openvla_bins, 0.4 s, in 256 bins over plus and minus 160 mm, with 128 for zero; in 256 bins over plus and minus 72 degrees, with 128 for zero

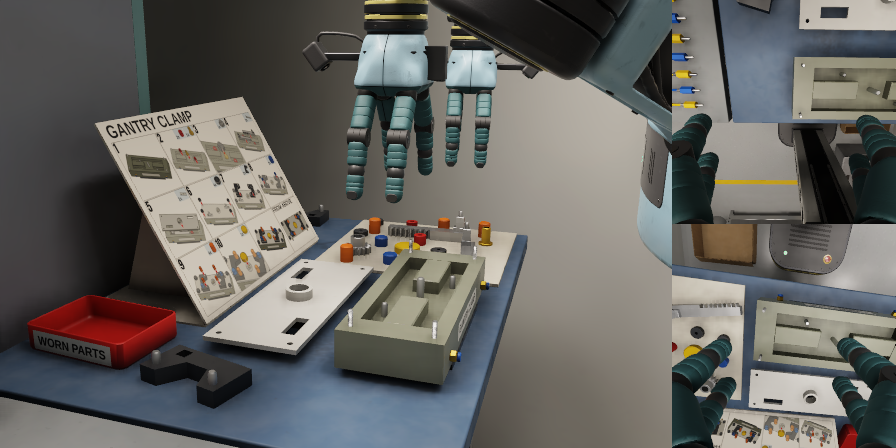R 178 -101 943, -1 97 26, -20 25 -95, 84, tips 19 -50 131, 19 51 131, -19 51 131, -19 -51 131. L 56 -50 684, 0 96 27, 33 -25 91, 112, tips 19 66 131, 19 -66 131, -19 -66 131, -19 66 131. Base. Camera 370, 0 -96 -26

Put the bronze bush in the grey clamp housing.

152 141 204 128 99 123 117 128 139 128 128 118 128 128 118 128 128 138 128 128 128 129 128 128 128 255 128 128 128 128 128 128 128 128 128 128 128 128 128 128 128
